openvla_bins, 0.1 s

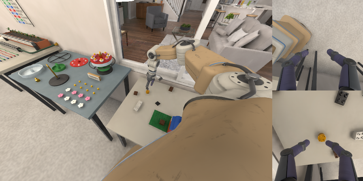R 119 -36 793, 0 67 75, -60 60 -53, 44, tips 0 -30 146, 0 30 147. L -426 425 298, 0 67 74, -100 -6 6, 51, tips 0 34 146, 0 -33 146. Base. Head -42 48. Camera 639, 0 -67 -75

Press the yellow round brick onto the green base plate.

128 128 128 128 128 128 89 128 128 128 128 128 128 128 128 128 128 128 128 105 128 128 128 128 128 128 128 128 128 128 128
